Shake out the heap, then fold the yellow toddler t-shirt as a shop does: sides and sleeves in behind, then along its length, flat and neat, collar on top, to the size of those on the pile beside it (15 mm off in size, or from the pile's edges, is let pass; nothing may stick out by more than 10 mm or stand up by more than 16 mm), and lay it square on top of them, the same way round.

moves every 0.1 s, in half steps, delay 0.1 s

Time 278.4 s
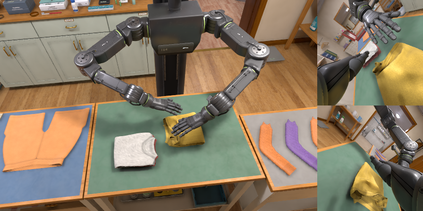C550 R497697408522598496598478504024t550586562i522619583m504625589r486616587l465600576e405650449 L526697381491599487598512519025t546413562i522379581m504371586r485378582l466397571e601642443

R499524506502500492500t497501500 L532528509506498510500
R498538508503500486500t499501500i500499500m500501499l500502498 L550546514507498516500
R497544510505500482500i500502497 L559556517507496520500
R496546511505500482500i500503496l500501498 L560556515507496520500
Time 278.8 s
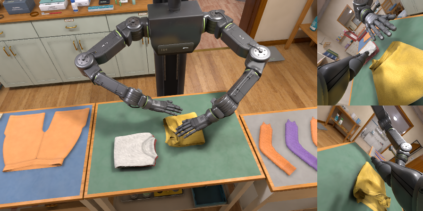C550 R496702409527596497596473504023t547587563i522617586m504629586r486621582l467603572e404652450 L531702382484598490597517520025t546413562i522379581m504371586r485378582l466397571e605647445

R496546511505500482500 L560556515507496520500
R497540510504500484500t501500500 L550546514506498515500
Rl500501499 L531528510
hold
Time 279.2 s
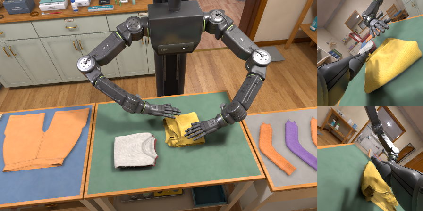C550 R496709410537593500593463503024t547587563i522618585m504629586r486621582l467603573e404659453 L540711384474596494594527522025t546413562i522379581m504371586r485378582l466397571e610657452

Rt501500500
Rt499500500l499501498 L499498502500500500500
hold
Rt498501500 L499504502
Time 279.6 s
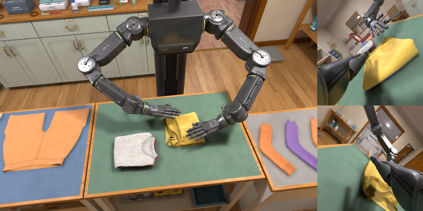C550 R496710410537593500593463503024t548587563i522618585m504629586r486621582l466603572e404660454 L541712384473596494594527523025t546413562i522379581m504371586r485378582l466397571e611658452

Rl500501499 L496516503e491504495
L494524503
Rt501500500i500499500 L489526503
Ri500502497l500501498 L487524502
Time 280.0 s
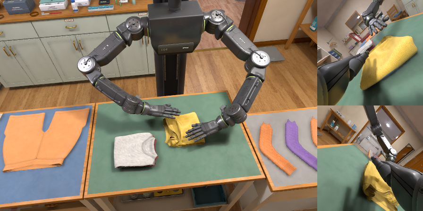C550 R496710410537593500593463503024t546587563i522618585m504629586r486621582l466604571e404660454 L540715385473596494593527523025t546413562i522379581m504371586r485378582l466397571e610659452

L486520501
L486514501
Rt499500500l500501499 L483506502
Rl500501499 L481502501
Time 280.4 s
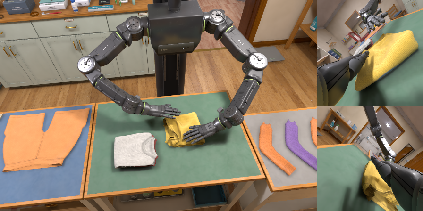C550 R496710410537593500593463503024t547587563i522618585m504629586r486621582l467603572e404660454 L538719384473596494593527523025t546413562i522379581m504371586r485378582l466397571e608661451

L477500501
Rl500501498 L475500500
L470498500
L470498500
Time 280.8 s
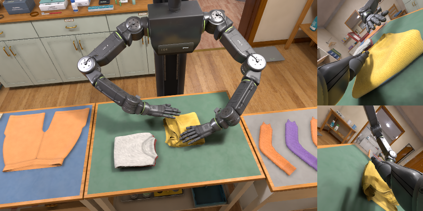C550 R496710410537593500593463503024t546587563i522618585m504629586r486621582l467603572e404660454 L534719384473596494594527523025t546413562i522379581m504371586r485378582l466397571e605662450

Rl499501499 L472498501
Rl499501499 L473500499
L473500499
Rl500501499 L475502500e481502489
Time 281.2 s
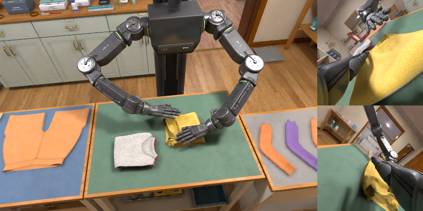C550 R496710410537593500593463503024t546587563i522618585m504629586r486621582l466604571e404660454 L528719384473596494594527522025t546413562i522379581m504371586r485378582l466397571e603662448

L475502500e481500489
L475504500e481500489
L475504500e478502490
L478504502e482504492
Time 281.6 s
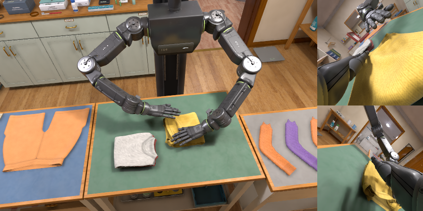C550 R496710410537593500593463503024t546587563i522618585m504629586r486621582l466604571e404660454 L524720383473596494594527523025t546413562i522379581m504371586r485378582l466397571e600662446

hold
Ri500499500 L496500503
Ri501502497
hold
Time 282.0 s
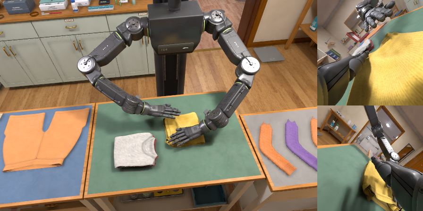C550 R496710410537593501593463503023t546587563i522617586m504629586r486621582l466604570e404660454 L522720383473596494594527523025t546413562i522379581m504371586r485378582l466397571e598662446

hold
Ri500503496 L495502502498500503500
L488506500499500506500
L484510500498500508500
L483512502498500508500
